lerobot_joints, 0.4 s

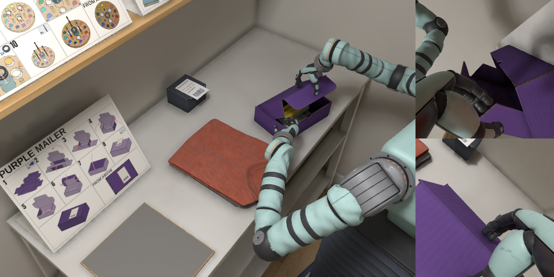R joints 57 35 -32 108 91 -135 106, 508 -129 177, -17 1 -99, 99 -4 -17, 67, tips 12 -1 104, 18 79 105, 3 79 106. L joints 26 38 -38 118 57 -30 -67, 474 34 125, 87 -32 -38, 28 95 -16, 26, tips 13 -21 104, 18 -60 105, 3 -59 105. Torso joints 267. Base. Camera -156 894 1140, 53 -44 -72, -64 -76 0
{"right_j1.pos": 56.7, "right_j2.pos": 35.2, "right_j3.pos": -32.4, "right_j4.pos": 107.6, "right_j5.pos": 90.5, "right_j6.pos": -135.0, "right_j7.pos": 105.8, "right_grip.pos": 83, "right_thumb_x.pos": 12.2, "right_thumb_y.pos": -0.8, "right_thumb_z.pos": 103.7, "right_index_x.pos": 17.8, "right_index_y.pos": 78.9, "right_index_z.pos": 105.2, "right_middle_x.pos": 3.4, "right_middle_y.pos": 79.4, "right_middle_z.pos": 105.5, "left_j1.pos": 25.8, "left_j2.pos": 38.5, "left_j3.pos": -37.5, "left_j4.pos": 117.7, "left_j5.pos": 57.2, "left_j6.pos": -30.2, "left_j7.pos": -66.6, "left_grip.pos": 32, "left_thumb_x.pos": 12.8, "left_thumb_y.pos": -20.8, "left_thumb_z.pos": 104.2, "left_index_x.pos": 17.9, "left_index_y.pos": -59.6, "left_index_z.pos": 105.0, "left_middle_x.pos": 3.4, "left_middle_y.pos": -59.4, "left_middle_z.pos": 105.1, "t1.pos": 266.6, "forward.pos": 0.0, "left.pos": 0.0, "turn_left.pos": 0.0}

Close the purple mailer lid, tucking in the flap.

{"right_j1.pos": 56.6, "right_j2.pos": 35.2, "right_j3.pos": -32.4, "right_j4.pos": 107.6, "right_j5.pos": 90.4, "right_j6.pos": -135.0, "right_j7.pos": 105.7, "right_grip.pos": 83, "right_thumb_x.pos": 12.2, "right_thumb_y.pos": 0.4, "right_thumb_z.pos": 104.7, "right_index_x.pos": 17.5, "right_index_y.pos": 78.7, "right_index_z.pos": 105.5, "right_middle_x.pos": 3.4, "right_middle_y.pos": 79.7, "right_middle_z.pos": 105.5, "left_j1.pos": 35.2, "left_j2.pos": 44.8, "left_j3.pos": -42.3, "left_j4.pos": 112.6, "left_j5.pos": 80.8, "left_j6.pos": -30.6, "left_j7.pos": -64.9, "left_grip.pos": 24, "left_thumb_x.pos": 13.2, "left_thumb_y.pos": -26.9, "left_thumb_z.pos": 103.9, "left_index_x.pos": 17.6, "left_index_y.pos": -54.9, "left_index_z.pos": 104.9, "left_middle_x.pos": 3.4, "left_middle_y.pos": -56.6, "left_middle_z.pos": 105.1, "t1.pos": 266.9, "forward.pos": 0.1, "left.pos": 0.1, "turn_left.pos": 0.0}
